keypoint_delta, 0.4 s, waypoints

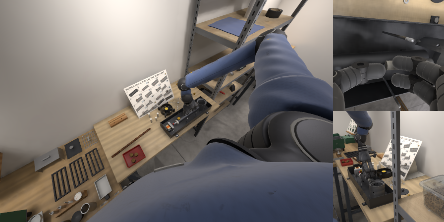R 214 816 571, 29 93 22, 75 -36 56, 10, tips 0 -17 159, 15 15 160, -15 16 160. Base. Head -24 55. Camera 1727, 0 82 57, 100 0 0

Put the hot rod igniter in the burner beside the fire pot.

R538501527499500501499500502t500500500i500500500m500500500 B500500500
